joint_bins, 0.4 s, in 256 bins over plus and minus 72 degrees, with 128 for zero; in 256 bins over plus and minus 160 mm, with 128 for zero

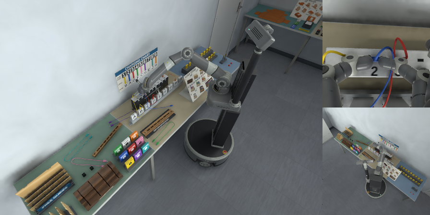R joints 10 58 44 81 114 -68 22, 804 105 152, 46 -31 -83, -49 -87 5, 8, tips 0 -18 158, 30 95 177, 0 14 161, -30 98 175. Torso joints 797. Base. Camera 295 1301 1442, 15 -63 -76, -97 -23 0

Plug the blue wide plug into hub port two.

128 128 128 128 129 128 128 0 128 128 128 128 128 128 128 128 128 128 128 128 128 128 128 128
